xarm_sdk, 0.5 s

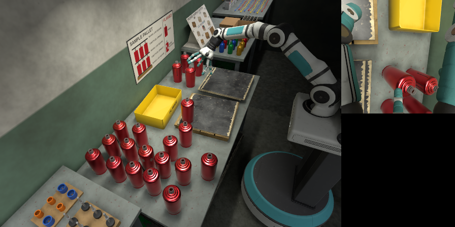R 797 -165 260, 41 46 -79, 74 -67 0, 155, tips 0 -86 146, 108 -35 134, 50 69 147, -50 69 147, -108 -35 134. Base. Camera 308 1032 1040, 39 -62 -69, -88 -47 -8
arm.set_servo_cartesian([796.6, -164.9, 260.1, -179.9, -37.9, 48.0])
arm.set_gripper_position(834)
arm.move_thumb(0.0, -85.9, 146.5)
arm.move_index(107.8, -35.1, 133.8)
arm.move_middle(50.1, 68.9, 146.9)
arm.move_ring(-50.2, 69.3, 146.9)
arm.move_little(-107.8, -35.1, 133.8)
base.move(0.0, 0.0, 0.0)

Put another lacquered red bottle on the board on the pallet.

arm.set_servo_cartesian([796.6, -166.4, 260.0, -179.9, -37.9, 48.0])
arm.set_gripper_position(837)
arm.move_thumb(0.0, -86.1, 146.5)
arm.move_index(110.9, -36.3, 130.8)
arm.move_middle(50.2, 69.6, 146.8)
arm.move_ring(-50.0, 69.3, 147.0)
arm.move_little(-110.9, -36.2, 130.8)
base.move(80.6, -96.7, 0.0)
